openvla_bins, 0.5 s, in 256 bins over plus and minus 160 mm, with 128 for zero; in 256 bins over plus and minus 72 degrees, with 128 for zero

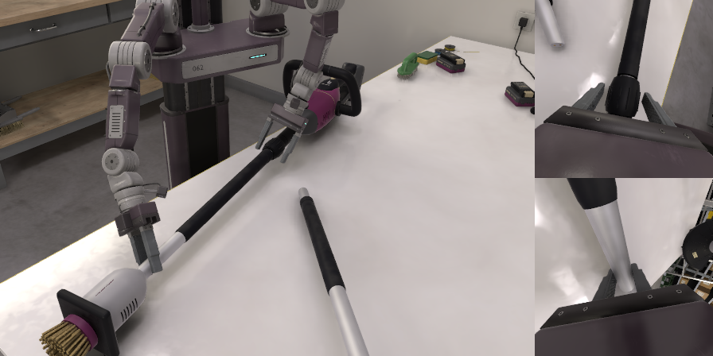R -265 208 1168, 31 94 -16, 68 -33 -66, 33. L 13 -81 1617, -44 88 18, -85 -48 24, 82. Camera 1704, 1 -84 -54

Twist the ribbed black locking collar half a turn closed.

128 128 128 128 128 128 0 132 129 127 114 142 107 96
